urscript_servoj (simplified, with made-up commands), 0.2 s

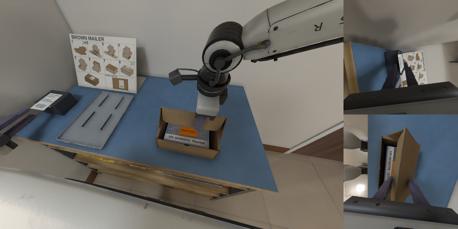R joints 132 10 -123 108 -64 58 -9, 417 -27 145, 18 0 -98, 98 -1 18, 58. L joints 123 137 -129 86 -12 29 -19, 334 714 87, 97 19 -14, 14 0 99, 25. Torso joints 313. Base. Head 12 50. Camera 145 16 478, 63 13 -77, 21 -98 0
right: servoj([2.3052, 0.1814, -2.1454, 1.8842, -1.1139, 1.0199, -0.1564])
right: rq_move(140)
left: servoj([2.1423, 2.3873, -2.2444, 1.4929, -0.2036, 0.5083, -0.3266])
left: rq_move(206)
set_torso([0.313])
set_base([0.000, 0.000, 0.0000])
set_head([0.2097, 0.8739])

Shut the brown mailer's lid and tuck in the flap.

right: servoj([2.3527, 0.1448, -2.1870, 1.9863, -1.2306, 0.9212, -0.0021])
right: rq_move(141)
left: servoj([2.1429, 2.3860, -2.2453, 1.4923, -0.2037, 0.5074, -0.3263])
set_base([0.000, 0.000, -0.0001])
